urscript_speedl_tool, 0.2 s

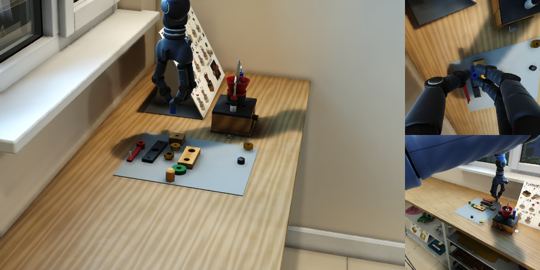R -47 684 1707, 0 100 -1, 85 -1 -53, 4, tips 0 -13 176, 15 14 178, -15 12 178. Base. Camera 814, 2 42 91, 100 -6 0

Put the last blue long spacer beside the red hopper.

speedl(in_tool([0.143, 0.111, -0.108, 0.00, 0.00, 0.00]), a=5)
rq_move(255)
set_thumb([0.000, 0.000, 0.000])
set_index([0.000, 0.000, 0.000])
set_middle([0.000, 0.000, 0.000])
set_base([0.000, 0.000, 0.00])
